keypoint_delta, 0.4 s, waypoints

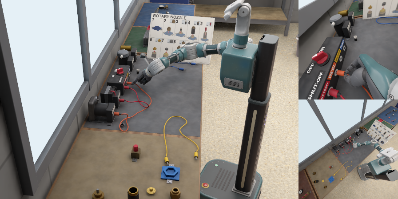R -92 1088 1992, -74 66 -12, 13 32 94, 0, tips 14 37 124, 16 53 125, 7 44 65, -10 40 58, -21 39 53. Base. Camera 1128, 0 52 86, 100 0 0

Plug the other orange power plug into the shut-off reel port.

R486495497500500497502503505t506537480i509462476m500501498r500501499l500501499 B500500500
